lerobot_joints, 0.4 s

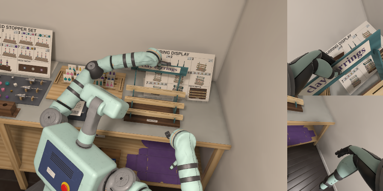R joints 134 121 -59 131 -126 148 -167, 357 -351 195, -23 13 -96, 84 -48 -26, 81, tips 13 -10 103, 18 89 104, 3 90 105. L joints 144 39 -85 57 103 -107 118, 742 82 277, 31 -6 -95, -78 -58 -22, 0, tips 13 -33 104, 18 -45 105, 4 -45 105. Torso joints 60. Base. Camera -275 -558 1089, 62 44 -65, 65 -75 11
{"right_j1.pos": 134.0, "right_j2.pos": 120.6, "right_j3.pos": -59.3, "right_j4.pos": 131.4, "right_j5.pos": -125.9, "right_j6.pos": 147.8, "right_j7.pos": -166.9, "right_grip.pos": 100, "right_thumb_x.pos": 12.6, "right_thumb_y.pos": -10.4, "right_thumb_z.pos": 103.3, "right_index_x.pos": 17.8, "right_index_y.pos": 89.0, "right_index_z.pos": 104.3, "right_middle_x.pos": 3.4, "right_middle_y.pos": 89.6, "right_middle_z.pos": 105.3, "left_j1.pos": 143.8, "left_j2.pos": 39.3, "left_j3.pos": -84.9, "left_j4.pos": 56.7, "left_j5.pos": 103.0, "left_j6.pos": -107.4, "left_j7.pos": 118.4, "left_grip.pos": 0, "left_thumb_x.pos": 13.1, "left_thumb_y.pos": -33.3, "left_thumb_z.pos": 104.2, "left_index_x.pos": 18.4, "left_index_y.pos": -45.0, "left_index_z.pos": 105.2, "left_middle_x.pos": 3.6, "left_middle_y.pos": -45.0, "left_middle_z.pos": 105.4, "t1.pos": 59.9, "forward.pos": 0.0, "left.pos": 0.0, "turn_left.pos": 0.0}

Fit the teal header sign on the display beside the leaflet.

{"right_j1.pos": 134.0, "right_j2.pos": 120.6, "right_j3.pos": -59.3, "right_j4.pos": 131.4, "right_j5.pos": -125.9, "right_j6.pos": 147.8, "right_j7.pos": -167.0, "right_grip.pos": 100, "right_thumb_x.pos": 12.6, "right_thumb_y.pos": -10.3, "right_thumb_z.pos": 103.3, "right_index_x.pos": 17.8, "right_index_y.pos": 89.0, "right_index_z.pos": 104.3, "right_middle_x.pos": 3.4, "right_middle_y.pos": 89.6, "right_middle_z.pos": 105.3, "left_j1.pos": 143.8, "left_j2.pos": 38.9, "left_j3.pos": -84.6, "left_j4.pos": 55.8, "left_j5.pos": 104.3, "left_j6.pos": -108.3, "left_j7.pos": 118.3, "left_grip.pos": 0, "left_thumb_x.pos": 14.4, "left_thumb_y.pos": -46.2, "left_thumb_z.pos": 99.3, "left_index_x.pos": 16.9, "left_index_y.pos": -37.7, "left_index_z.pos": 102.0, "left_middle_x.pos": 3.8, "left_middle_y.pos": -40.5, "left_middle_z.pos": 103.4, "t1.pos": 59.9, "forward.pos": -0.1, "left.pos": 0.0, "turn_left.pos": 0.0}
